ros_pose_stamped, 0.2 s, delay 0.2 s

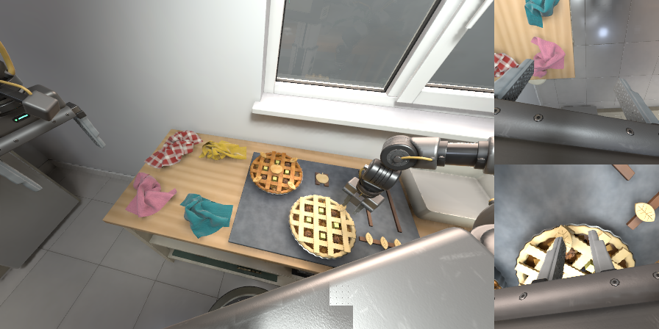R 332 -487 90, 0 0 -100, -94 -35 0, 32. L 438 240 469, 1 0 -100, -70 71 0, 110. Base. Head -16 50. Camera 125 -21 732, 62 -18 -77, -28 -96 0
right_pose: {position: {x: 0.3316, y: -0.4872, z: 0.0898}, orientation: {x: 0.822, y: -0.570, z: 0.001, w: 0.000}}
right_gripper: {position: 0.0322}
left_pose: {position: {x: 0.4383, y: 0.2396, z: 0.4687}, orientation: {x: -0.381, y: 0.925, z: 0.000, w: 0.003}}
left_gripper: {position: 0.1100}
base: {forward: 0.0000, left: 0.0000, turn_left: 0.000}
head: {pan: -0.279, tilt: 0.873}

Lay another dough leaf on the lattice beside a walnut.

right_pose: {position: {x: 0.2518, y: -0.5476, z: 0.0937}, orientation: {x: 0.910, y: -0.414, z: 0.001, w: 0.000}}
left_pose: {position: {x: 0.4377, y: 0.2391, z: 0.4691}, orientation: {x: -0.381, y: 0.925, z: 0.000, w: 0.003}}
base: {forward: 0.0002, left: 0.0000, turn_left: 0.000}
head: {pan: -0.281, tilt: 0.871}
